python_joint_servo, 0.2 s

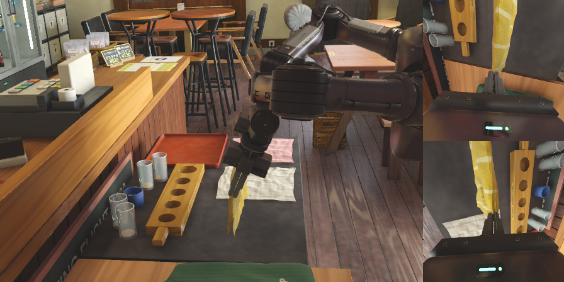R joints 107 22 -112 101 -63 -8 68, 541 -37 176, 37 7 -93, 91 17 38, 2. L joints 107 44 -111 116 -73 -15 81, 499 182 174, 36 7 -93, -91 -17 -37, 2. Torso joints 749. Base. Camera 138 1267 744, 33 -87 -35, -94 -34 -5
right.servo_j([1.862, 0.376, -1.949, 1.754, -1.106, -0.145, 1.179])
right.gripper.move(0.002)
left.servo_j([1.868, 0.772, -1.946, 2.031, -1.269, -0.262, 1.416])
left.gripper.move(0.002)
torso.move(0.749)
base.move(0.000, 0.000, 0.000)

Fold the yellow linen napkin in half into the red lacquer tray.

right.servo_j([1.862, 0.377, -1.950, 1.755, -1.105, -0.146, 1.179])
right.gripper.move(0.000)
left.servo_j([1.868, 0.770, -1.946, 2.030, -1.270, -0.263, 1.417])
left.gripper.move(0.000)
base.move(0.000, -0.002, 0.000)
